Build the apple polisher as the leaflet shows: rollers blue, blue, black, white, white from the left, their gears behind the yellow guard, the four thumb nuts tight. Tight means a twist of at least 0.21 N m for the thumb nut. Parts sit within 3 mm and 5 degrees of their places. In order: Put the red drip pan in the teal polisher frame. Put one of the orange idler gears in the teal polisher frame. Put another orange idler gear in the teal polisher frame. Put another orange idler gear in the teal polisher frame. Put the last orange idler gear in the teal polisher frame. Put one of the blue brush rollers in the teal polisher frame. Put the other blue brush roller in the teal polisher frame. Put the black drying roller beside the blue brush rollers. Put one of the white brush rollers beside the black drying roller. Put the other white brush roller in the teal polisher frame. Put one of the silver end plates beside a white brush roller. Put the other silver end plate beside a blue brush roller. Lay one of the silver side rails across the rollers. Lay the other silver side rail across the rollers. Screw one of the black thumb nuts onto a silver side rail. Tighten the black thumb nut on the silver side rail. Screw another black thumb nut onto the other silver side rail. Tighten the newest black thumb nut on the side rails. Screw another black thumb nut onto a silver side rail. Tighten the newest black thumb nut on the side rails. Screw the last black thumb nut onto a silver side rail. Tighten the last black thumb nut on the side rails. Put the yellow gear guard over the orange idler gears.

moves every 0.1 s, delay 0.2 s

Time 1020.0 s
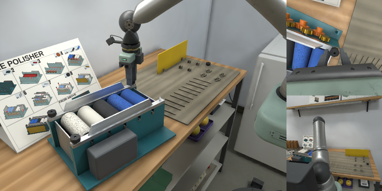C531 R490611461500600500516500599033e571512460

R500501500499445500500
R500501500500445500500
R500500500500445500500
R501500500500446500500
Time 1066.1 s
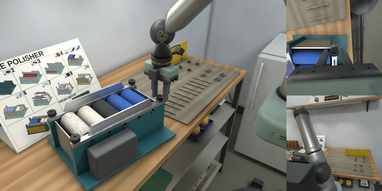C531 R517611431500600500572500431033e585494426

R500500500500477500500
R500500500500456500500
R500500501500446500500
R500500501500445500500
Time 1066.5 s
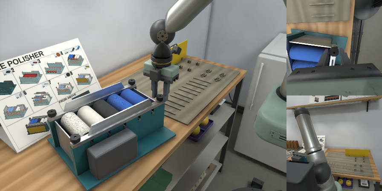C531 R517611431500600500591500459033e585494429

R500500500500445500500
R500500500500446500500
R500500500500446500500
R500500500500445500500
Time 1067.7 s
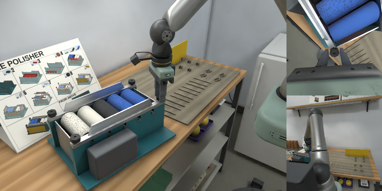C531 R517611431501600500450500587033e584497452

R500501500500445500500
R500500500499446500500
R501500500499446500500e499510523
R500500500500445500500
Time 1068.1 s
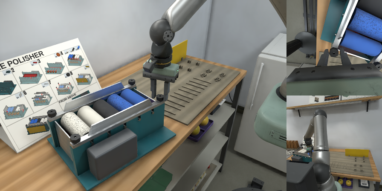C531 R517611431500600500402500521033e584500460

R500501500500445500500
R499500500500445500500
R500500500500445500500
R500500500500445500500
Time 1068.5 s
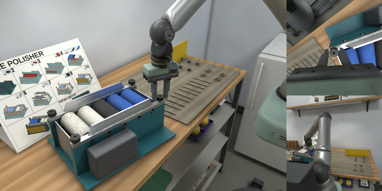C531 R517611431501600500419500441033e583505469

R500500500499446500500
R500500500499449500500e498516521
R500501500500468500500
hold
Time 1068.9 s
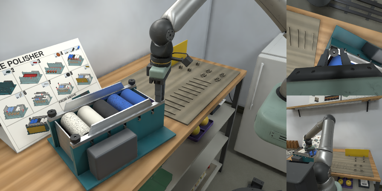C531 R517611431501600500487500401033e582511477

hold
hold
hold
hold
R500500500500500500467
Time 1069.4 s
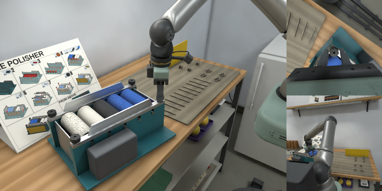C531 R517611431501600500496500400033e582512478

hold
hold
hold
R500500500500512500500
R500500500500534500500
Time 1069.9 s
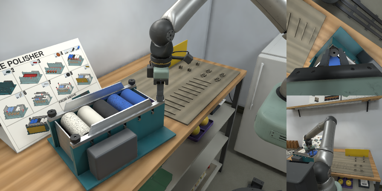C531 R517611431501600500496500400026e582512478

R500500500500550500500
R500500500500555500500
R500500499500555500500
R500500499501555500500
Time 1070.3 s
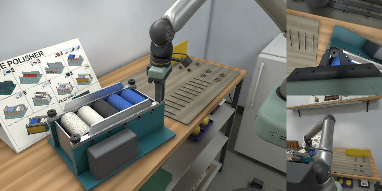C531 R517611431501600499445500417026e583506472

R500500499501555500500
R500500499500554500500e502491483
R499500499500555500500
R499500499500555500500
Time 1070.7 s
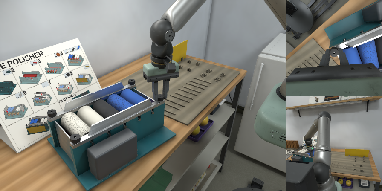C531 R517611431500600500401500486026e584501463

R499500499500554500500
R499500499500555500500
R499500499500555500500
R499500499500555500500
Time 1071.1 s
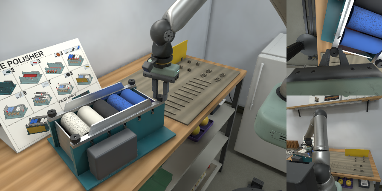C531 R517612431500600500423500563026e584497454

R499500500500555500500
R499500500500555500500
R499500500500555500500
R499500500500554500500
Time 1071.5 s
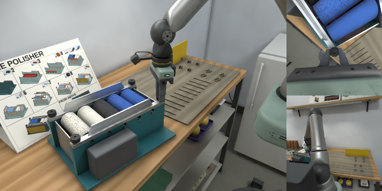C531 R517612431500600500496500600025e585495446

R499500500500555499500
R499500500500555499500
R499500500501555500500
R499500500501555500500e500499486
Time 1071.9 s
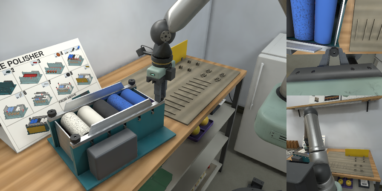C531 R517612431500600499572500570026e585494438

R499500500500555500500
R499500500500555500500
R499500500500554500500
R499500500500554500500
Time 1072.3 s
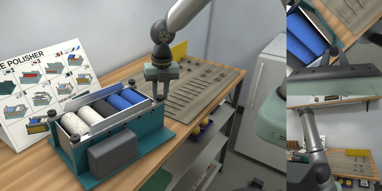C531 R517612431500600500600500493025e585494432

R499500500500542500500
R500499500500520500500
R500499500500505500500
hold
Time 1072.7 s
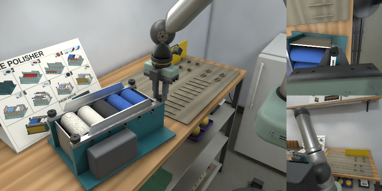C531 R517612431500600500573500432025e585494427

hold
R500499500500500500515
R500499500500500500508
R500500500
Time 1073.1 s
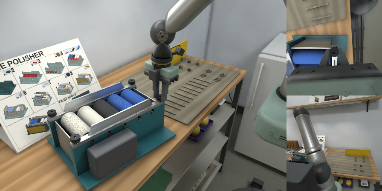C531 R517612431500600500572500431030e585494427

hold
R500501500500487499500
R500501500500465500500
R500500501500450500500
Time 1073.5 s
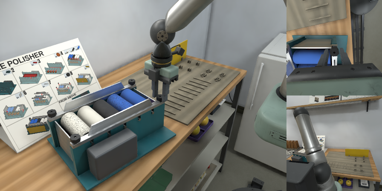C531 R517611431500600500574500432033e585494427

R501499500500445500500
R500500500500445500500
R500500500500446500500
R500500500500445500500
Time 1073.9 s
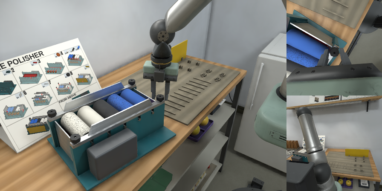C531 R517611431500600500600500500033e585494434

R500500500500445500500
R500501500500445500500
R500500500500445500500
R500500500500445499500e499504521
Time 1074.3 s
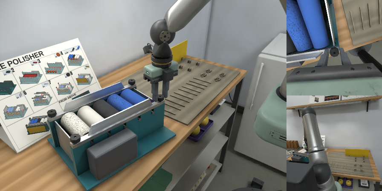C531 R517611431500600500567500574033e585494441

R500500500500446499500
R500500501499446500500
R500500500499445500500
R500500500500445500500
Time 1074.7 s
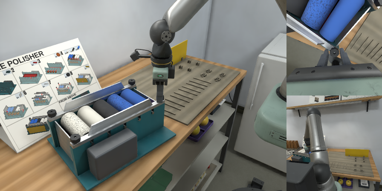C531 R517611431500600500490500599033e585496449

R500500500500446500500
R500500500500445500500
R500501500500445500500
R500500500500445500500
